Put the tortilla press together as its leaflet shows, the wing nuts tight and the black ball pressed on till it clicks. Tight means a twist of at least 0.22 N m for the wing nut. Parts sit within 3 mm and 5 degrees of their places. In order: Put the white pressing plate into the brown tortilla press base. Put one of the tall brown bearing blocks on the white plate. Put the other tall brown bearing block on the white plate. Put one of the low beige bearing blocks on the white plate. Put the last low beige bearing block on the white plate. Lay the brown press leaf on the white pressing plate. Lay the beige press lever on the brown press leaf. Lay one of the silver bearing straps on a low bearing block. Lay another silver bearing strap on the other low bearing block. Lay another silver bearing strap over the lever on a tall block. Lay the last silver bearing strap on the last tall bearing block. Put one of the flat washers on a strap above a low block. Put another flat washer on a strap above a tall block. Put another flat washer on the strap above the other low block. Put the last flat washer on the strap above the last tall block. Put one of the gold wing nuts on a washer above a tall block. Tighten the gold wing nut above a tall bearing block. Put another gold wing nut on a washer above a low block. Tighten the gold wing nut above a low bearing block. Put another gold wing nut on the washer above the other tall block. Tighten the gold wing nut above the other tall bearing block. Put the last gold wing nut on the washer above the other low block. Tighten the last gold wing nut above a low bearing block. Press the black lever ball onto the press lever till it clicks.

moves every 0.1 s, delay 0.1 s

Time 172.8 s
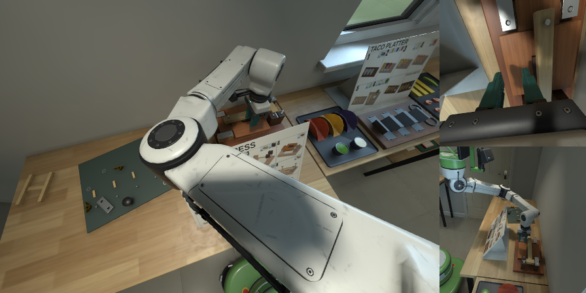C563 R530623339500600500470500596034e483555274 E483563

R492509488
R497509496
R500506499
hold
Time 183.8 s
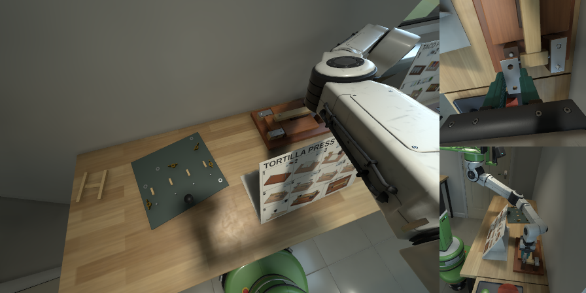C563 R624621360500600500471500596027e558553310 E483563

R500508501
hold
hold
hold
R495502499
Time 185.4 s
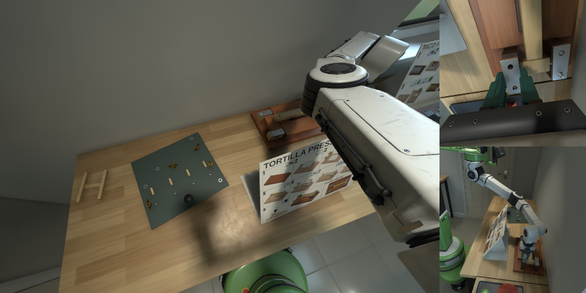C563 R621626360500600500470500595027e557556309 E483563

R500504500
R500504500
R500504500
R500503500
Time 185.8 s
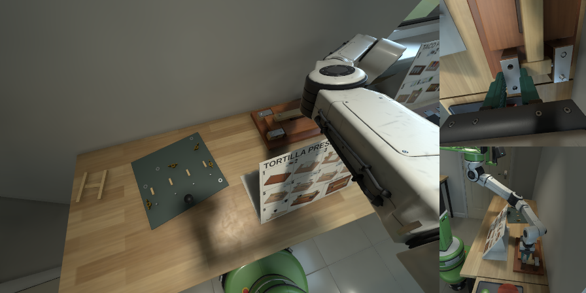C563 R621627360500600500470500595027e557557309 E483563

R500503500
R500503500
R500504500
R500504499
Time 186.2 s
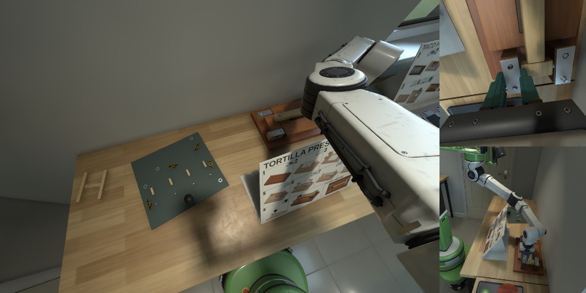C563 R621629360500600500470500595027e557558309 E483563

R500505500
R500503500
hold
hold
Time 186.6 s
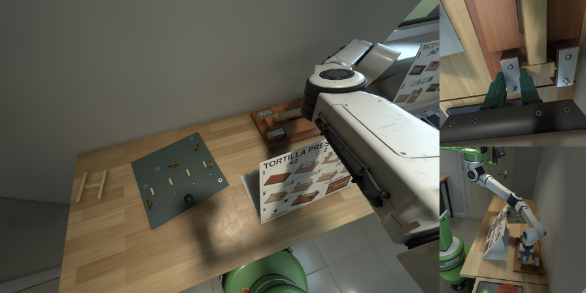C563 R621631360500600500470500595027e558558309 E483563

hold
R500500500500500500510
R500500500500500500507
hold
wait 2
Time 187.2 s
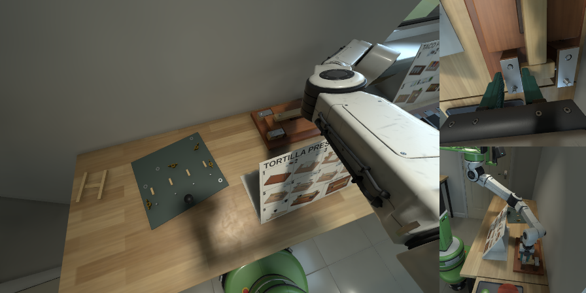C563 R621631360500600500470500595034e558559308 E483563

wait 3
R500490499
R497481498500500500494
R483480495500497500500e474493502
R466487490500494500500e458498499
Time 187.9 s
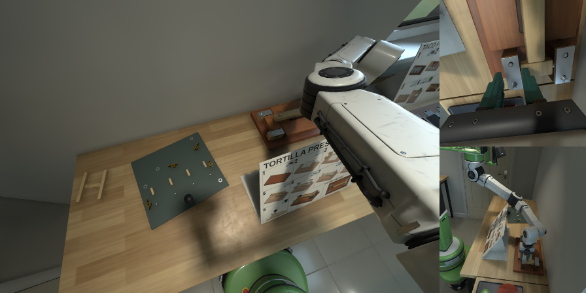C563 R621627359500600500470500595034e556557309 E483563

R454495486500493500500e447505493
R449500484500492500500e445509488
R446503483499492500500e447510485
R446503483499492500500e449508482
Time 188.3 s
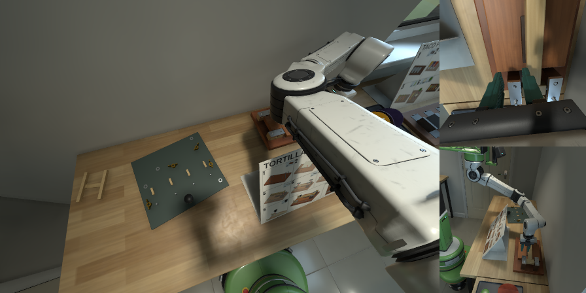C563 R604624355500600501461499592034e536558307 E483563

R446503483499491500500
R446503483499491500500
R446502483499491501500
R447502483500492501500e458504472
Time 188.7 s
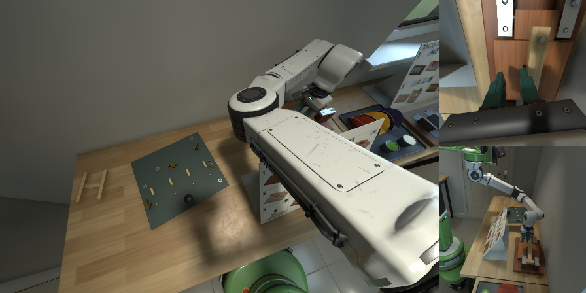C563 R581625348500600501449500586028e515562298 E483563

R447503485500492500500e459501470
R445503486499492500500
R445502488499491500500
R445502490500491500500
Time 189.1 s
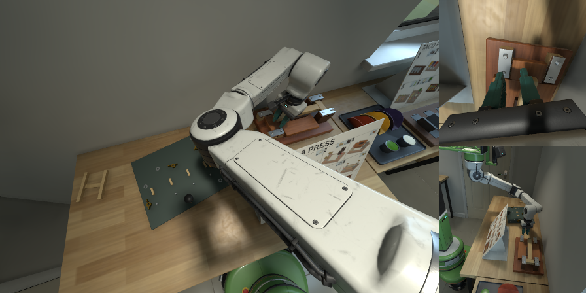C563 R558626341500600501439500580028e497564285 E483563

R445502492500492500500e472498470
R445502494499492501500e475496472
R444502497499491501500e479496474
R445502499500491500500e482497475
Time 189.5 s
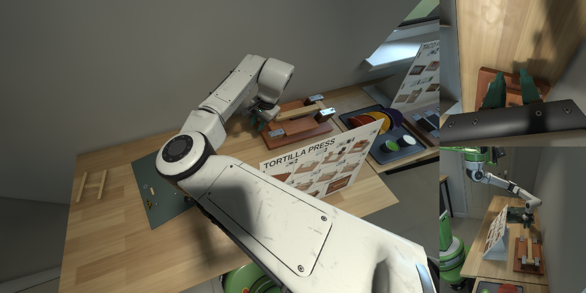C563 R535627338500600500430500571028e485563271 E483563

R444502500500492500500e484496477
R444503500500492500500e487496480
R444503500500492500500
R445502501500491500500
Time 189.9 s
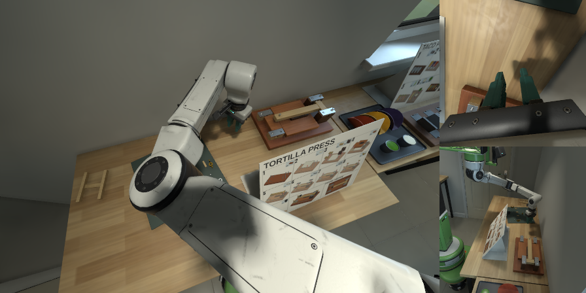C563 R511629337500600500422500562028e479562262 E483563

R445502501500491501500
R445502501500492501500
R444502500500492500500e494493494
R445504500500492500500e496493497
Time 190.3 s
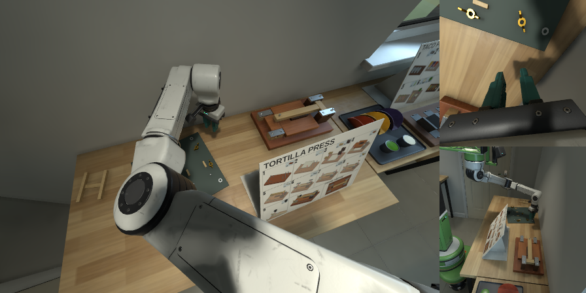C563 R488630338500600500415500552028e476561257 E483563

R451512501501492501500e500499501
R462522501501494501500
R479529500500497500500
R493530500
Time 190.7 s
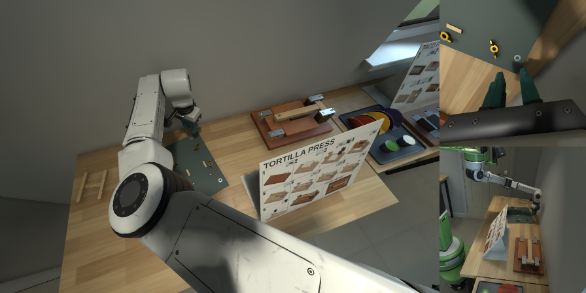C563 R467635338500600500409500542028e475561257 E483563

R500525500500500501500
R501517500
R501507500
R501502500
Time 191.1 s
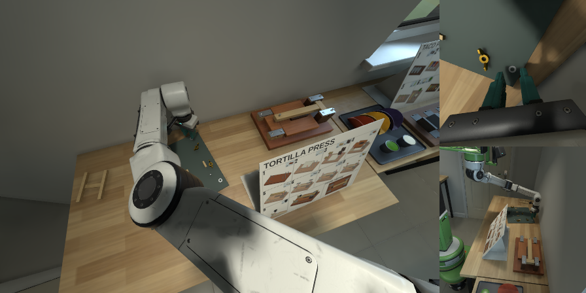C563 R465645338500600500409500542028e479565259 E483563

hold
hold
R500505500
R500511500
R501515501
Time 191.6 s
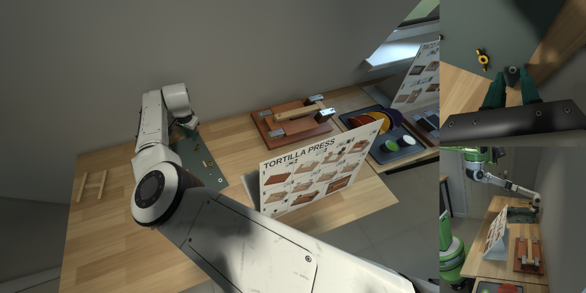C563 R465646338500600500409500542028e479566259 E483563

R500514501
R500512500
R500508500
R501504500
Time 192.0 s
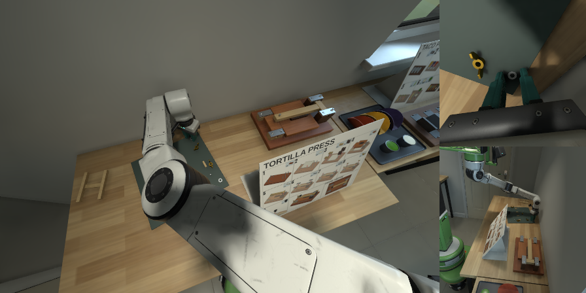C563 R465652338500600500409500542028e481568261 E483563

hold
R500501500500499500483
hold
hold
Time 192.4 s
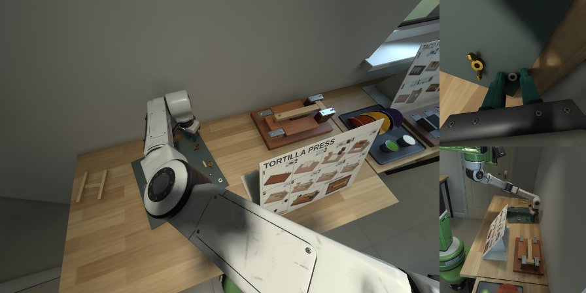C563 R465653338500600500409500541028e482569261 E483563

hold
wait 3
R500501499500500500495
hold
hold
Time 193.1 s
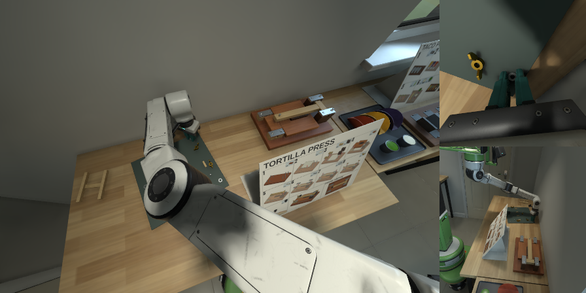C563 R465653338500600500409500541015e482569261 E483563

R500491500
R502481499500502500490e491490493
R512473493500510500500
R524475485500519500500
R537482478500529499500
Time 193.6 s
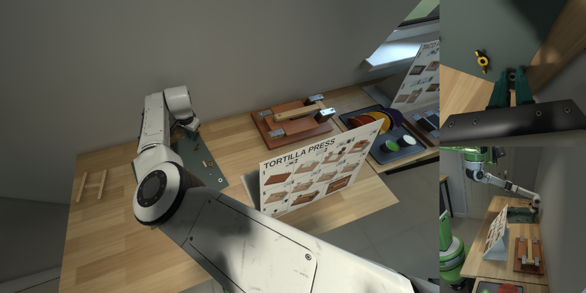C563 R467647337500600500411499546014e478566258 E483563

R545490473499536499500e489499473
R550494472499539499500e491498478
R551494475499540500500e493496484
R553494480500541500500e497496494
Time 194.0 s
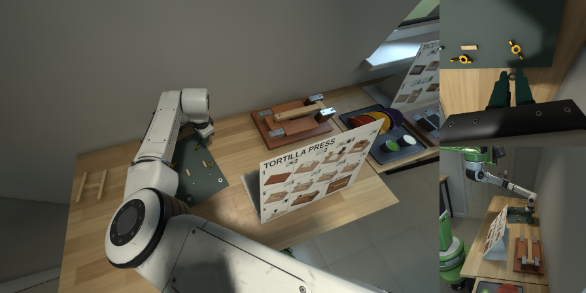C563 R485641327500600500442499582014e473565247 E483563

R555494486499542499500e499494505
R556494494499542499500
R557495501499542500500
R556495508500541500500
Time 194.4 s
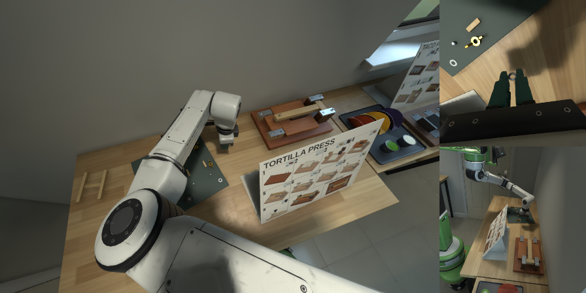C563 R507639321500600500499500600014e473563248 E483563

R555494512500539499500
R554494514500539499500
R554494515500538500500e521491544
R553495515500537500500e524491543
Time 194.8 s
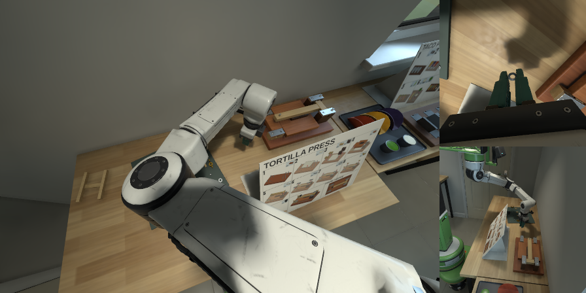C563 R531636325500600500555500584014e479561263 E483563

R550495514500535500500e526493539
R542495512500530499500e524495532
R534496510500524499500e520495525
R524497507501517500500
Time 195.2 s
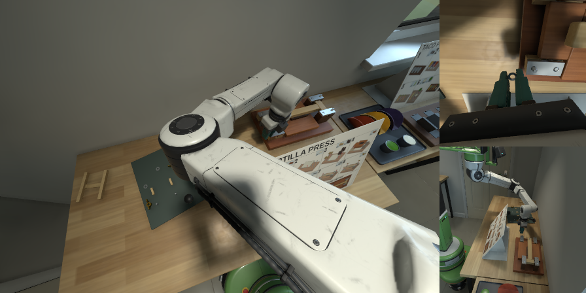C563 R551634331500600499588501547014e489557280 E483563

R517498504501511500500
R508499502500506500500
hold
hold
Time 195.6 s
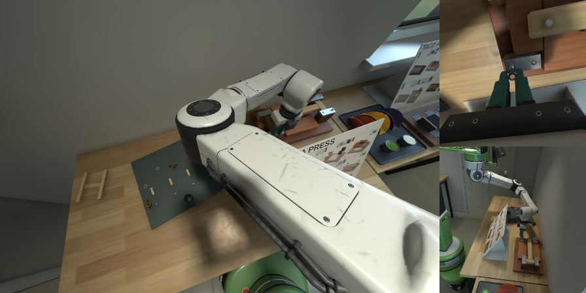C563 R559634333500600500596500529014e494556286 E483563

hold
R499502502
R498503505
R498503506501500499500
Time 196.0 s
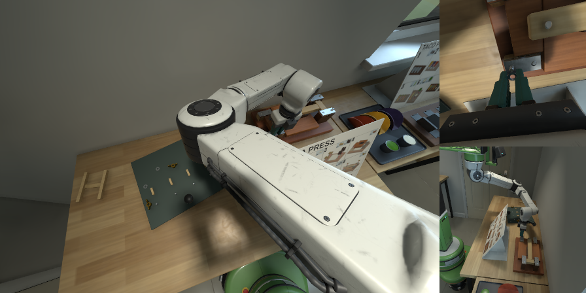C563 R558634334500600500596500529014e494556286 E483563

R499502505
hold
hold
R500500500
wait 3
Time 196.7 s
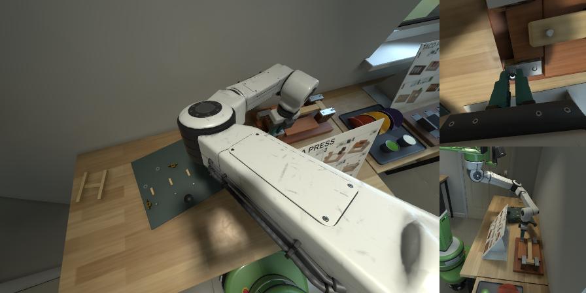C563 R558635336501600500596499529014e495557286 E483563

hold
R500501500
R500503500
R500504500
R500503500
R500503499
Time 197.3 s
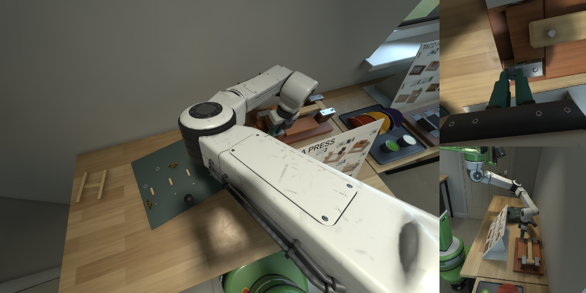C563 R558636336501600500596499529014e495558286 E483563

R500504499
R500504500
R500503500
R500502500
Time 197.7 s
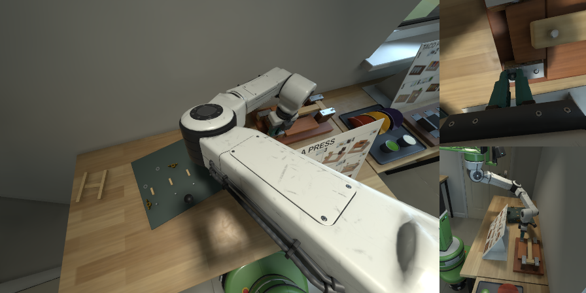C563 R558638336501600500596499529014e495559285 E483563

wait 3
R500500499500500500510
R500500499500500500507
hold
hold
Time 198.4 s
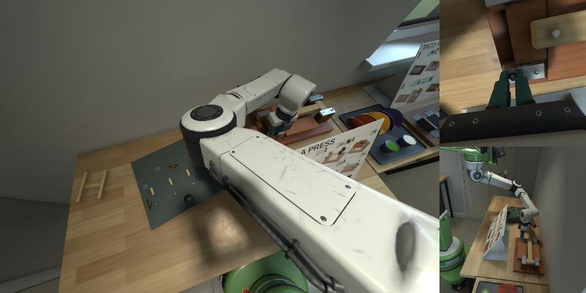C563 R558639336501600501596499529014e495559285 E483563

hold
hold
hold
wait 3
R500490500
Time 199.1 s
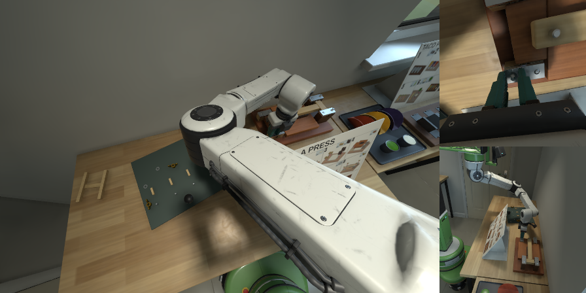C563 R558639336501600500596499529021e495559285 E483563

R498481500500499500506
R486477497500494500500
R472480492500488500500
R459490488500482500500e472493473
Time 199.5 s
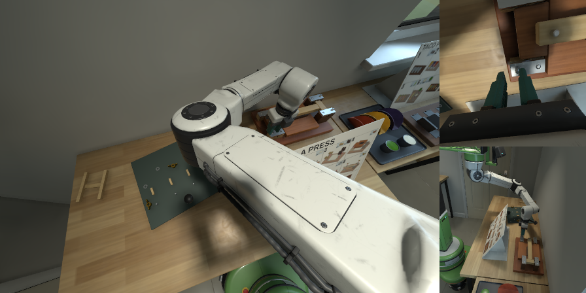C563 R554631335501600501594499535027e492556284 E483563

R451500485499479500500e472498467
R447505485499477500500e472500462
R446505485500476500500
R446505485500477501500
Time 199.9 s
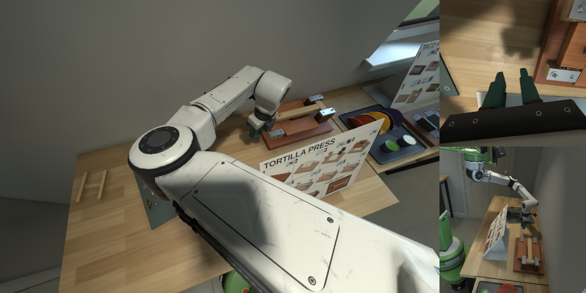C563 R533631329501600500579499562027e481555271 E483563

R447506484500477500500
R447506484500477500500
R446506484499477500500
R447505485499477500500e489499468
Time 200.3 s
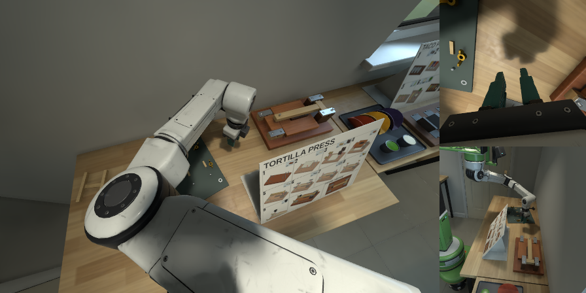C563 R511634322500600501553499585027e472556253 E483563

R447505485500477500500e490497469
R446505484500477501500e493501470
R446506484500477501500e495503473
R447506485500477500500e496501476
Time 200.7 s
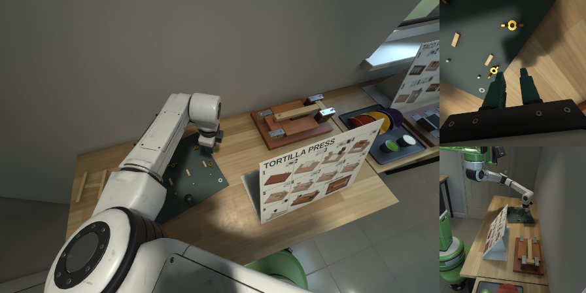C563 R488636316500600500522500598027e468556240 E483563

R447505485500477500500
R446505485500476500500
R447505485500477500500
R447505484500477501500
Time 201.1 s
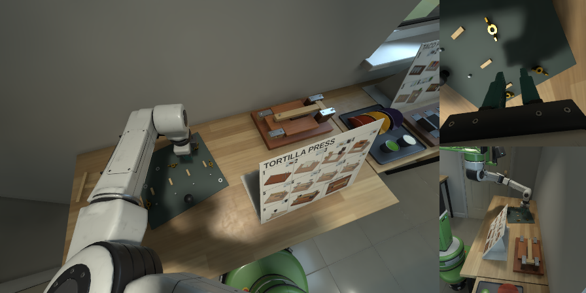C563 R465639310501600500488500599027e467558231 E483563

R447505484500477501500
R449505485500478500500e500500499
R452505487500479500500e499497504
R459506489500482501500e500500506
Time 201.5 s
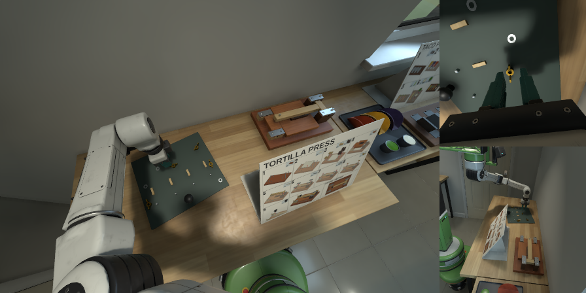C563 R443641303501600500456500590027e467559227 E483563

R469507491500486501500
R483509495
R494511498500498501500
R499508500
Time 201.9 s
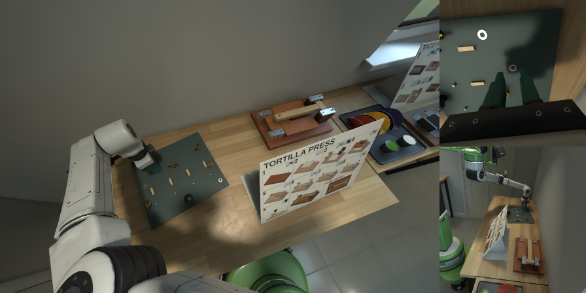C563 R432644300501600500442500582027e468560230 E483563

hold
R501499500500500500500
R501499500
hold
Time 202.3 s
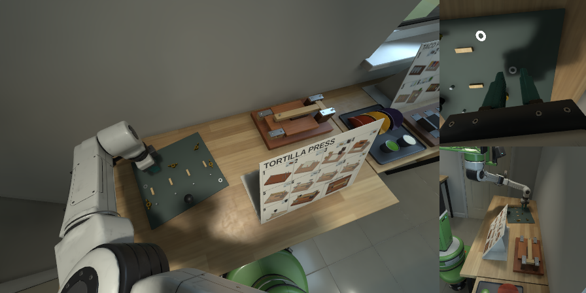C563 R432646300500600500442500581027e468561230 E483563

R500500500
hold
R500505500
R500513500
R501518500
R501516500
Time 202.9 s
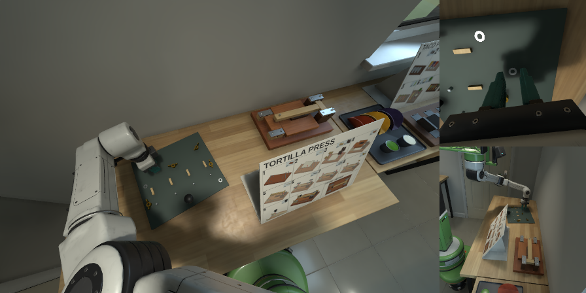C563 R432648300500600500442500581027e469562231 E483563

R500511500
R500505500
hold
hold
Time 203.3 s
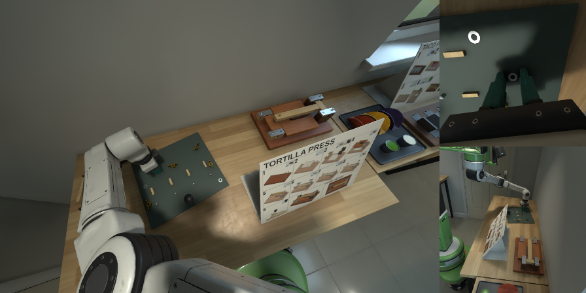C563 R432653300500600500442500581027e470565233 E483563

R500501500500500500484
hold
hold
hold
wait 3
